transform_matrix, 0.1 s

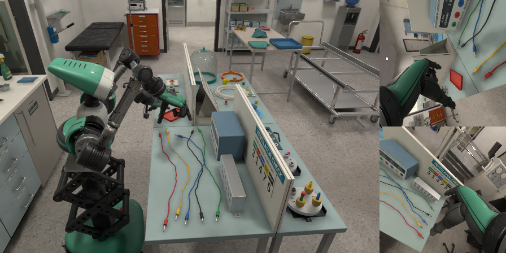R 425 -392 443, 0 0 -100, 100 0 0, 72, tips 15 -12 123, 15 105 124, 6 44 74, -10 40 66, -22 39 60. L 399 149 200, -2 69 -73, -100 -3 0, 72, tips 15 12 123, 16 -105 124, 6 -44 74, -10 -41 66, -22 -39 60. Base. Camera 317 -1242 953, 16 83 -53, 98 -19 1
right matrix: 0.000 1.000 -0.001 0.425 1.000 0.000 0.000 -0.392 0.000 -0.001 -1.000 0.443; gripper: 0.072; thumb: 0.015 -0.012 0.123; index: 0.015 0.105 0.124; middle: 0.006 0.044 0.074; ring: -0.010 0.040 0.066; little: -0.022 0.039 0.060
left matrix: 0.022 -0.999 -0.023 0.399 -0.726 -0.032 0.687 0.149 -0.688 0.002 -0.726 0.200; gripper: 0.072; thumb: 0.015 0.012 0.123; index: 0.016 -0.105 0.124; middle: 0.006 -0.044 0.074; ring: -0.010 -0.041 0.066; little: -0.022 -0.039 0.060
base: 0.000 0.000 0.000

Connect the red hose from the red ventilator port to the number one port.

right matrix: 0.004 1.000 -0.003 0.424 1.000 -0.004 -0.009 -0.393 -0.009 -0.003 -1.000 0.440; gripper: 0.071; index: 0.015 0.103 0.124; ring: -0.010 0.040 0.067; little: -0.021 0.039 0.060
left matrix: 0.021 -0.999 -0.024 0.400 -0.726 -0.032 0.687 0.149 -0.687 0.003 -0.726 0.199; index: 0.016 -0.106 0.124; little: -0.021 -0.039 0.060
